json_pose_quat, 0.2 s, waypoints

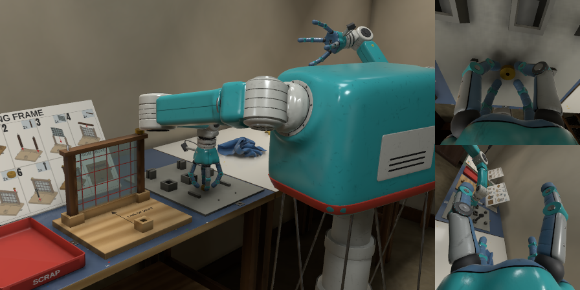R 497 -288 451, 10 99 -7, 99 -10 7, 126, tips 0 -73 123, 72 0 123, 0 72 123, -72 0 123. L 473 149 22, 0 0 -100, 92 -39 0, 36, tips 0 24 123, 25 0 123, 0 -25 124, -25 0 123. Base. Camera -737 916 599, 79 -53 -30, -55 -84 4
{"right": {"position": [0.497, -0.288, 0.451], "rotation": [0.439, -0.525, -0.509, -0.522], "gripper": 0.126, "thumb": [0.000, -0.073, 0.123], "index": [0.072, 0.000, 0.123], "middle": [0.000, 0.072, 0.123], "ring": [-0.072, 0.000, 0.123]}, "left": {"position": [0.473, 0.149, 0.022], "rotation": [0.001, -0.834, -0.551, 0.001], "gripper": 0.036, "thumb": [0.000, 0.024, 0.123], "index": [0.025, 0.000, 0.123], "middle": [0.000, -0.025, 0.124], "ring": [-0.025, 0.000, 0.123]}, "base": [0.000, 0.000, 0.000]}

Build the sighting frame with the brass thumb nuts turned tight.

{"right": {"position": [0.496, -0.288, 0.451], "rotation": [0.438, -0.524, -0.510, -0.523]}, "left": {"position": [0.473, 0.149, 0.016], "gripper": 0.035, "middle": [0.000, -0.024, 0.124]}}
